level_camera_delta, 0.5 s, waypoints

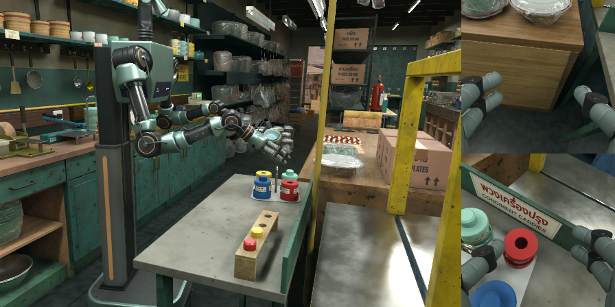R 195 294 1200, 80 60 3, 21 -23 -95, 70, tips 0 -44 146, 12 43 147, -12 43 147. L 115 296 1738, 79 57 -20, -25 0 -97, 76, tips 0 47 145, 12 -46 147, -12 -46 147. Base. Camera 461, 1 23 97, 100 -3 0

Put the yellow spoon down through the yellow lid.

R441517319500558497501t500500500i500500500m500500500 L500500500500500500501t500500500i500500500m500500500 B500500500
